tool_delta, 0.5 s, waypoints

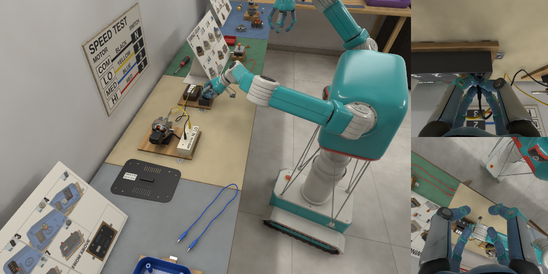R 310 438 1077, 0 100 0, -44 0 -90, 46, tips 0 -30 124, 30 0 123, 0 30 123, -30 0 123. L -6 754 1043, -67 72 16, 31 48 -82, 7, tips 0 6 122, 9 0 124, 0 -15 121, -14 0 121. Base. Camera 823, -1 71 70, 100 1 0

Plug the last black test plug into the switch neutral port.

R500500500500500500501t500500500i500500500m500500500r500500500 L499498497500501500547t500524501i522500499m500477501r481500501 B501500500
